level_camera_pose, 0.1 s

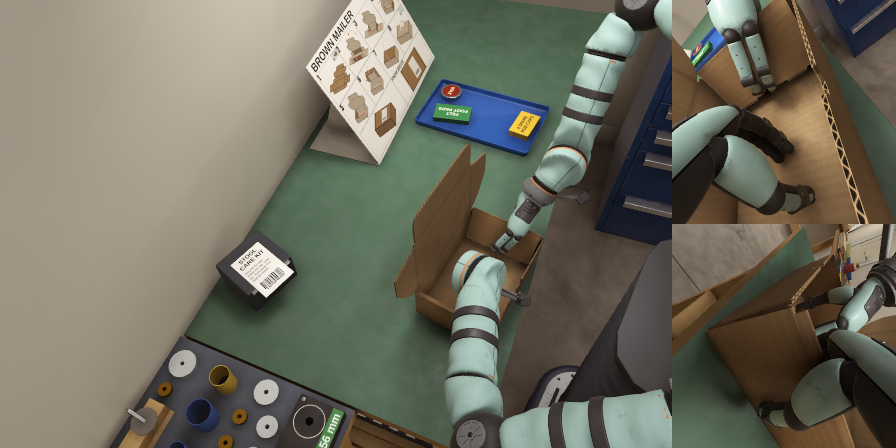R 220 966 630, -32 92 20, -57 -2 -82, 33, tips 13 24 105, 18 70 105, 4 68 106. L 155 978 516, -2 99 -11, -18 -12 -98, 35, tips 13 -16 105, 18 -64 106, 3 -63 106. Base. Camera 996, -11 81 58, 99 13 0
R555742408468592520443498418033t500500500i500500500m500500500 L539745379498599489482488402035t500500500i500500500m500500500 B500500500

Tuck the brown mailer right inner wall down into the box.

R555742408462590523444497417029t499503500i499499500m500498500 L538747378498599486482486403040i501490500m500500501
